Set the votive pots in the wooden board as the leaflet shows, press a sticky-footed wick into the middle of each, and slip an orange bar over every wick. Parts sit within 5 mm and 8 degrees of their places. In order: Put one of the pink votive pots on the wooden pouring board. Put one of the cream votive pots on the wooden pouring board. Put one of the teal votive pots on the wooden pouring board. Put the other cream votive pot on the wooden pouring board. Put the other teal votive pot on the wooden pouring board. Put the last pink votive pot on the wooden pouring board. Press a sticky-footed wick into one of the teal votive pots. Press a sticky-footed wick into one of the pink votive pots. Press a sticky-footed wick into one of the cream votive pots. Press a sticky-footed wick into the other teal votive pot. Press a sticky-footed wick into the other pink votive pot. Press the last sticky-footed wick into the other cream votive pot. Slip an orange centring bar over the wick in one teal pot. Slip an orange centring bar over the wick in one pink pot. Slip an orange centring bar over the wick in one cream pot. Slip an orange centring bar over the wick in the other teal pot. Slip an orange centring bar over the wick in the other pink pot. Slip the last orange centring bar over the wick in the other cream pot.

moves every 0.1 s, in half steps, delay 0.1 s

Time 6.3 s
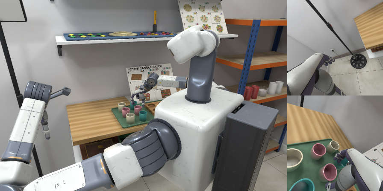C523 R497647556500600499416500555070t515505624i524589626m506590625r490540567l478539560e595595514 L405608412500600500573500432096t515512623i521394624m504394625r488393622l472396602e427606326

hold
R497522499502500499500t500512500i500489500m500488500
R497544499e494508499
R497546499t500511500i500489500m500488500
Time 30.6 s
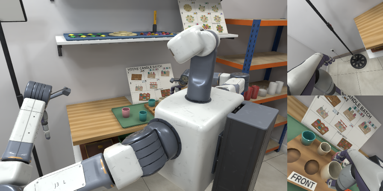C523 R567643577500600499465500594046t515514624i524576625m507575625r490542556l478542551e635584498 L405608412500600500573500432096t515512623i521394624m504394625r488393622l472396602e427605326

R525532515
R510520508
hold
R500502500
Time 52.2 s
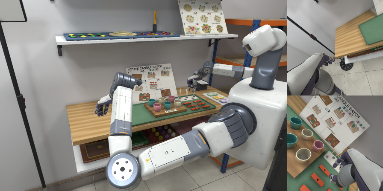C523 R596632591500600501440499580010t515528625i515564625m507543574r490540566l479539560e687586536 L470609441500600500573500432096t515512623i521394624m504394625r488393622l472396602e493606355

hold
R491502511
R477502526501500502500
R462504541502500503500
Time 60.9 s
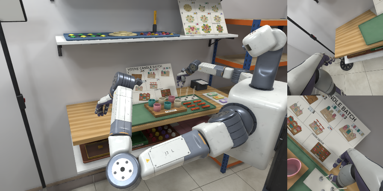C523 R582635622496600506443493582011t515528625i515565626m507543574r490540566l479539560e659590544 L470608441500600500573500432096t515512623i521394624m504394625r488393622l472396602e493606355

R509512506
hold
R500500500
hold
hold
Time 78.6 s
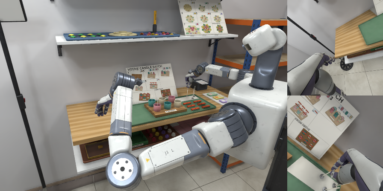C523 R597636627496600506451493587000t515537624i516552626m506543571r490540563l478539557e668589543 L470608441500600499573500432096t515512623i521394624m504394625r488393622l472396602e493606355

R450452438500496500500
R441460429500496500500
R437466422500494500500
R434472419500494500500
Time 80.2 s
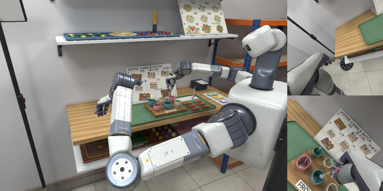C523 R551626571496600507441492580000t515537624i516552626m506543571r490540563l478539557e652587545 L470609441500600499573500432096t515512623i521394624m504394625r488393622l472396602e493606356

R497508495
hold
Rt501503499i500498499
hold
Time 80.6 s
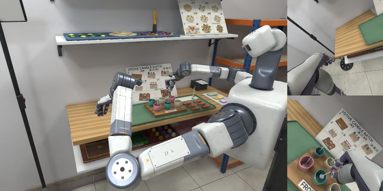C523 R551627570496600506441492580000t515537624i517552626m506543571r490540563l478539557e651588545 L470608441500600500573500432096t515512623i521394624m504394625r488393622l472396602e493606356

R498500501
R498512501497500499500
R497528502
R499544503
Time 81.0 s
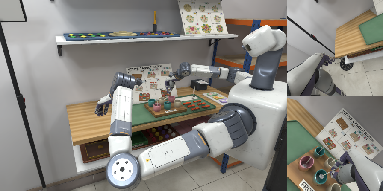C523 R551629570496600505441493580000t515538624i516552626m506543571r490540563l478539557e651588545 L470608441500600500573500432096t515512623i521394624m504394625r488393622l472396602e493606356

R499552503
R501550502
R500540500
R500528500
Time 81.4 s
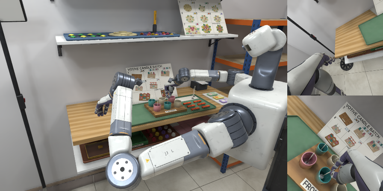C523 R551638570496600505441494580000t515538624i516552626m506543571r490540563l478539557e651591545 L470608441500600500573500432096t515512623i521394624m504394625r488393622l472396602e493606355

R499518498
hold
R500502500
hold
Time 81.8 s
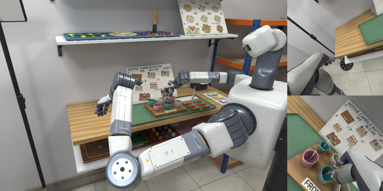C523 R551641570496600505441493580000t515538624i516552625m506543571r490540563l478539557e651593545 L470608441500600500573500432096t515512623i521394624m504394625r488393622l472396602e493606356

hold
hold
Rt500502500i500498500
Rt500501500i500499500
Rt500499500i500501500
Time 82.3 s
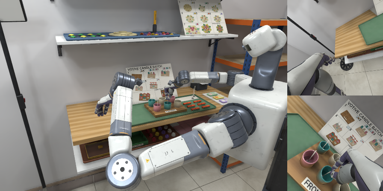C523 R551641570496600505441493580000t515538624i516553626m506543571r490540563l478539557e651593545 L470608441500600500573500432096t515512623i521394624m504394625r488393622l472396602e493606355

Rt500496500i500503500
Rt500495500i499507500
Rt500489500i498519500m500500501r500500501l500500501
Rt500493500i498516500m500500502r500500502l500500502
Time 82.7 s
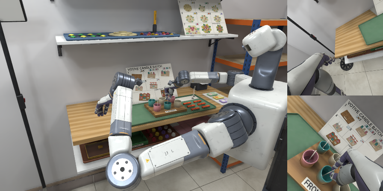C523 R551641570496600505441494580004t515532624i516558626m506543571r491540563l478539557e651593545 L470609441500600500573500432096t515512623i521394624m504394625r488393622l472396602e493606356

Rt500496500i499507499m500500502
Rm500500502r500500502
hold
R500496500i500499500
R500482500
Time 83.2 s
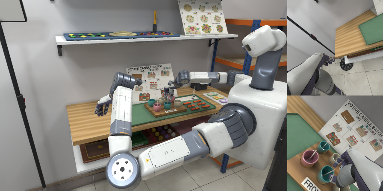C523 R551641570496600505441494580012t515528624i515566625m506543574r491540566l478539559e651593545 L470608441500600500573500432096t515512623i521394624m504394625r488393622l472396602e493606356

R504464502
R520458518500502500500
R539462536500506500500
R560470558500508500500
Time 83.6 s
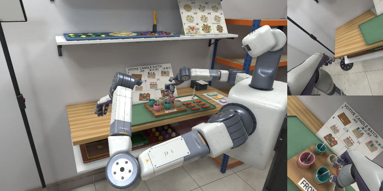C523 R554634574496600505442493581012t515528624i515565625m506543574r491540566l478539559e654590545 L470609441500600500573500432096t515512623i521394624m504394625r488393622l472396602e493606355

R573480571500508500500
R582490577500506500500
R582498577500506500500
R582500577500506500500
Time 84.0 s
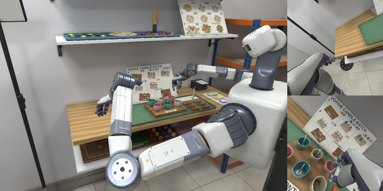C523 R570631589496600506446493584012t515528624i515565625m506543574r491540566l478539559e666588543 L470608441500600500573500432096t515512623i521394624m504394625r488393622l472396602e493606355

R581500578500506500500
R581500578500508500500
R581502578500508500500e536488489
R582502577500508500500
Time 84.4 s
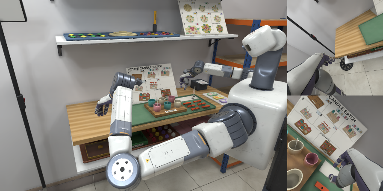C523 R587631604497600505451494587012t515528624i515565625m506543574r491540566l478539559e674587541 L470608441500600500573500432096t515512623i521394624m504394625r488393622l472396602e493606355

R581500575500506500500
R577506573502506499500
R573510571502508499500
R560516558
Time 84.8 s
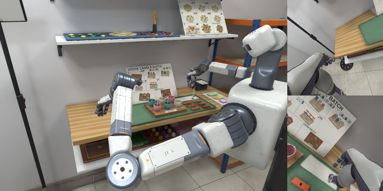C523 R601632618497600506454494589012t515528624i515565625m506543574r491540566l478539559e677587540 L470608441500600500573500432096t515512623i521394624m504394625r488393622l472396602e493606355

R548518545501504502500
R533520531
R520518518
R507512507
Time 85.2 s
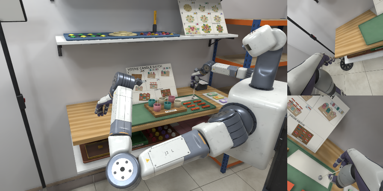C523 R611636626497600506456493590012t515528624i515565625m506543574r491540566l478539559e678588540 L470608441500600500573500432096t515512623i521394624m504394625r488393622l472396602e493606355

hold
hold
hold
R502518499t500505500i500496500
R502534499
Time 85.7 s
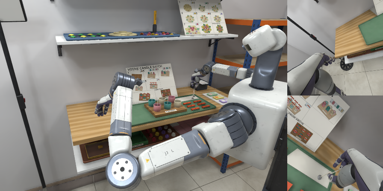C523 R611637627497600506456493590011t515528624i515565625m506543574r491540566l478539559e678588540 L470608441500600500573500432096t515512623i521394624m504394625r488393622l472396602e493606355

R502534499t500505500i500495500
R500522500t500505500i501495500
R500510500t500504500i501495500
Rt500504500i501495500
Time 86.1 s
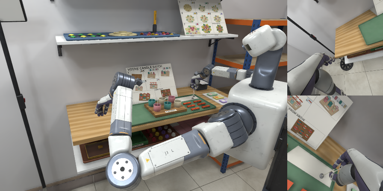C523 R611642626497600506456493590002t515534624i516559626m506543574r491540566l478539559e678590540 L470608441500600500573500432096t515512623i521394624m504394625r488393622l472396602e493606355

Rt500505500i500495500
Rt500505500i500495500
Rt500505500i501495500
Rt500502499i501497499l501500500
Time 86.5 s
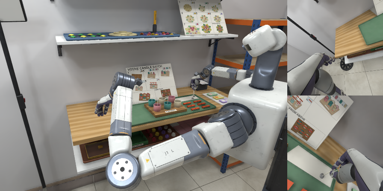C523 R611643626497600506456493590000t515539625i516555626m506543574r491540566l478539559e678590540 L470608441500600500573500432096t515512623i521394624m504394625r488393622l472396602e493606355

R500502500t500502499m500500499r500500499l501500499
Rm500500498r500500498
Ri500498499l500500498
R500502500m500500498r499500498
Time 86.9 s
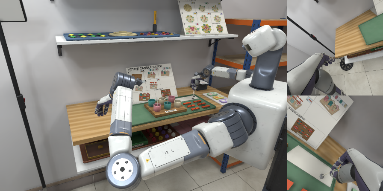C523 R611643626497600506456493590000t515539625i517554626m506544572r490540564l479539557e678590540 L470608441500600500573500432096t515512623i521394624m504394625r488393622l472396602e493606355

hold
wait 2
R496484498501500497500
R489466495
R475448488500500500500
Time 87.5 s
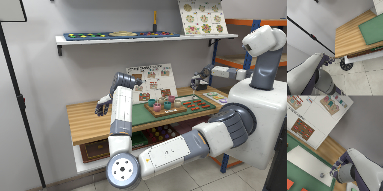C523 R611640626498600506456493590000t515539625i516554626m506544571r490540563l479539557e678589540 L470608441500600499573500432096t515512623i521394624m504394625r488393622l472396602e493606355

R460442477
R439444464
R423448456500498500500
R413458451
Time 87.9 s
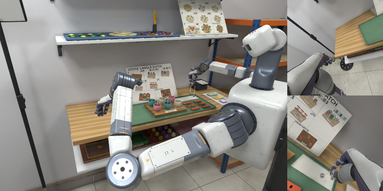C523 R601630621497600506456493590000t515539625i516554626m506544571r490540563l479539557e676587540 L470608441500600500573500432096t515512623i521394624m504394625r488393622l472396602e493606355

R409466446
R405476444
R407484445500498500500
R409494449e446490510
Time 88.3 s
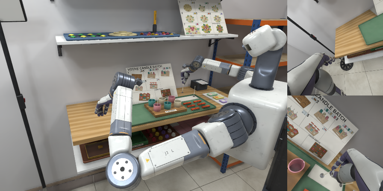C523 R580623609497600506455493589000t515539625i516554626m506544571r490540563l479539557e665586543 L470608441500600499573500432096t515512623i521394624m504394625r488393622l472396602e493606355

R414500450t501503499e445494509
R429508457
R443514466
R462518477
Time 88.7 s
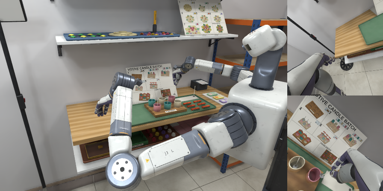C523 R565624600497600506455493589000t516540624i516554626m506544571r490540563l479539557e655586545 L470609441500600499573500432096t515512623i521394624m504394625r488393622l472396602e493606355

R479518488
R491512494
hold
hold
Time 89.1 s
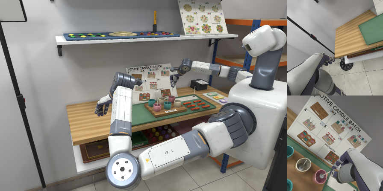C523 R562627598497600506455493589000t516540624i516554626m506544571r490540563l479539557e653586545 L470608441500600500573500432096t515512623i521394624m504394625r488393622l472396602e493606355

hold
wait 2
R501498502
hold
hold
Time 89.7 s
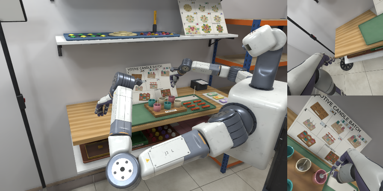C523 R562626598497600506455493589000t516540624i516554626m506544571r490540563l479539557e653586545 L470608441500600500573500432096t515512623i521394624m504394625r488393622l472396602e493606355

hold
R501514497
R501530497502498499500
R501546497
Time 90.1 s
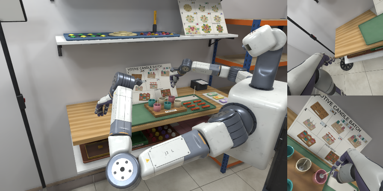C523 R562629598497600507455493589000t516540624i516554626m506544571r490540563l479539557e653587545 L470608441500600500573500432096t515512623i521394624m504394625r488393622l472396602e493606355

R500552500
R500550500
R500540500
R500528500
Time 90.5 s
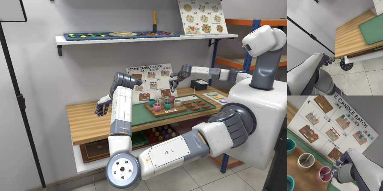C523 R562639598498600507454493589000t516540624i516554626m506544571r490540563l479539557e654591545 L470608441500600500573500432096t515512623i521394624m504394625r488393622l472396602e493606355

R500518500
hold
R500504500
hold
hold
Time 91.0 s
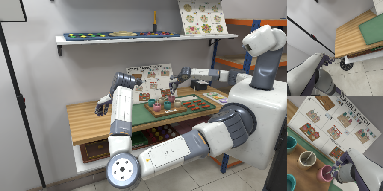C523 R562641598497600507454492589000t516540624i516554626m506544571r490540563l479539557e653592545 L470608441500600500573500432096t515512623i521394624m504394625r488393622l472396602e493606355

hold
Rt500501500i500499500
Rt500499500i500499500
Rt500498500i500502500
Rt500496500i500504500
Rt500489500i499511500m500500501r500500501l500500501
Rt500491500m500500502r500500502
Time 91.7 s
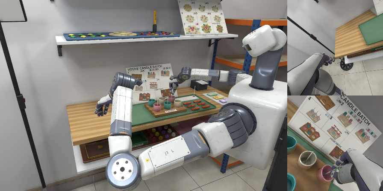C523 R562641598498600507454493589000t516538624i516556626m506544571r490540563l479539557e654592545 L470609441500600500573500432096t515512623i521394624m504394625r488393622l472396602e493606355

Rl500500502
Rm500500502
Rr500500501
hold
R500490500
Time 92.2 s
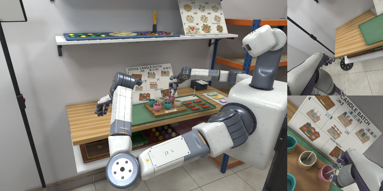C523 R562641598497600507454493589011t516529624i516565626m506544574r490540565l478539559e653592545 L470608441500600500573500432096t515512623i521394624m504394625r488393622l472396602e493606355

R500474500
R510460508500502500500
R529458521
R552464537500504500500
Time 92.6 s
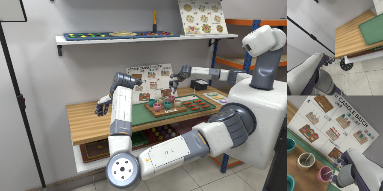C523 R564636599498600507455493589011t516529624i515565626m506544574r490540566l478539559e655589545 L470609441500600500573500432096t515512623i521394624m504394625r488393622l472396602e493606355

R571476553
R581486561498502501500
R586494565498502501500
R585498563500504500500
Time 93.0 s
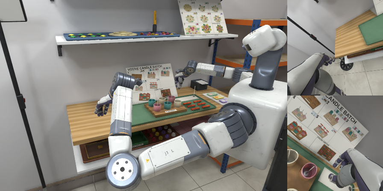C523 R576631608497600507456493590011t516529624i515565626m506544574r490540566l478539559e662588544 L470608441500600500573500432096t515512623i521394624m504394625r488393622l472396602e493606355

R588500564
R586500562500502500500
R585502563500502500500
R584504561500504500500
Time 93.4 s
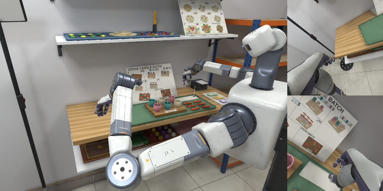C523 R596631622497600506458493591011t516529624i515565626m506544574r490540566l478539559e670588542 L470608441500600500573500432096t515512623i521394624m504394625r488393622l472396602e493606355

R579508558
R570512552500502500500
R558516542500502500500
R542520532
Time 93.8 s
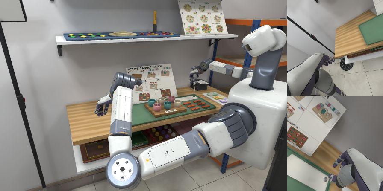C523 R610632633497600506460493591011t516529624i515565626m506544574r490540566l478539559e671588542 L470608441500600500573500432096t515512623i521394624m504394625r488393622l472396602e493606355

R525520519
R511516509
hold
hold
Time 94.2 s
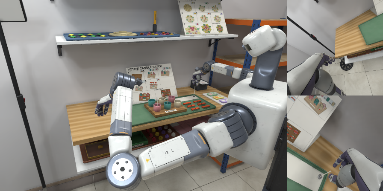C523 R616636637497600506460493591011t516529624i515565626m506544574r490540566l478539559e671589542 L470608441500600500573500432096t515512623i521394624m504394625r488393622l472396602e493606355

hold
hold
R501518502t499505500i500494500
R501534502
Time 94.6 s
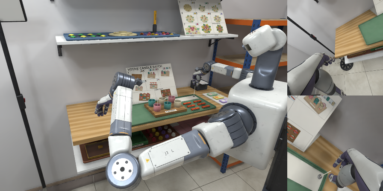C523 R616637637497600506460493591009t515530624i515564626m506544574r490540566l478539559e670590542 L470608441500600500573500432096t515512623i521394624m504394625r488393622l472396602e493606355

R501534502i501493500
R500522500t500504500i501493500
R500510500t500504500i500493500
Rt500504500i500493499
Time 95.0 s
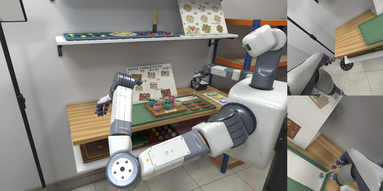C523 R617643637498600506460493591001t515535624i516557626m506544574r490540566l478539559e670591542 L470608441500600500573500432096t515512623i521394624m504394625r488393622l472396602e493606355

Rt500504500i501495499
Rt500504500i500498499
Rt500505500
Rt500502499i500497499m500500499
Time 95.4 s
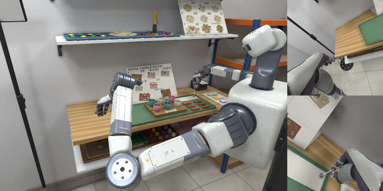C523 R617643637498600506460493591000t515539625i516552626m506544574r490540566l478539559e670591542 L470608441500600500573500432096t515512623i521394624m504394625r488393622l472396602e493606355

Rt500500499m500500498r500501499l501500499
Ri500498500m500500499r500500499l500500499
Rt500500501i500501500m500500501r500500501l499500500
Rt500499501i499503500r500500501l500500501
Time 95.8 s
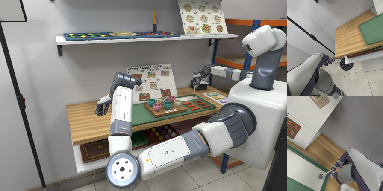C523 R617643637498600506460493591000t515538624i517552626m506544573r490540565l478539559e670591542 L470608441500600500573500432096t515512623i521394624m504394625r488393622l472396602e493606355

Rt500496500i499505500
Rt500491500i498511500
Rt501491500i499511500
Rt500494500
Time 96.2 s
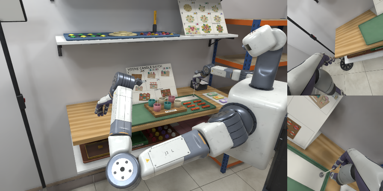C523 R617643637498600506460493591007t515531625i515561625m506544574r490540566l478539559e670591542 L470608441500600500573500432096t515512623i521394624m504394625r488393622l472396602e493606355

hold
hold
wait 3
R500492500l501500500
R500478500
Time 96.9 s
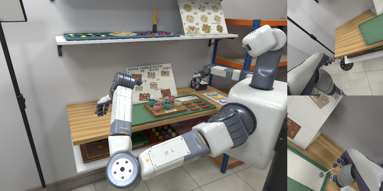C523 R617643637498600506460493591010t515529625i515565625m506544574r490540566l478539559e670591542 L470608441500600500573500432096t515512623i521394624m504394625r488393622l472396602e493606355

R500468500501502502500
R499470498
R499480498
hold
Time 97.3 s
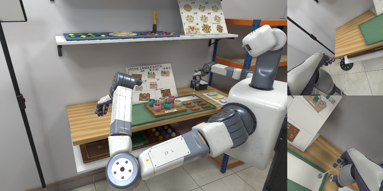C523 R616637637497600507461493592011t515528625i515565625m506544574r490540566l479539559e671590542 L470608441500600500573500432096t515512623i521394624m504394625r488393622l472396602e493606355

hold
hold
R497502502t500506500i500495500
R494508502499498498500
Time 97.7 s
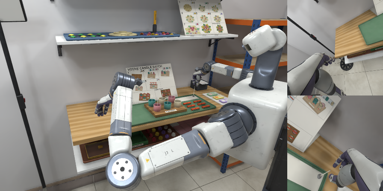C523 R616637637497600507461493592010t515529625i515565625m506544574r490540566l479539559e671589542 L470608441500600500573500432096t515512623i521394624m504394625r488393622l472396602e493606355

R496520501t500506500i500495500
R497532499t501506500i501494500
R500530500t500505500
R500520500t500506500i501494500
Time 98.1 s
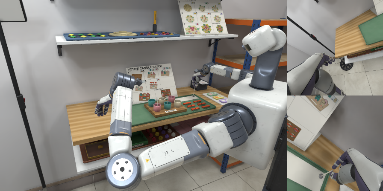C523 R615642638498600506460493591000t515537625i516557626m506544574r490540566l479539559e669591542 L470609441500600500573500432096t515512623i521394624m504394625r488393622l472396602e493606355

Rt500506500i501494500
R500504500t500504499i500496499
Rm500500498r500500498l500500499
Rl500500498
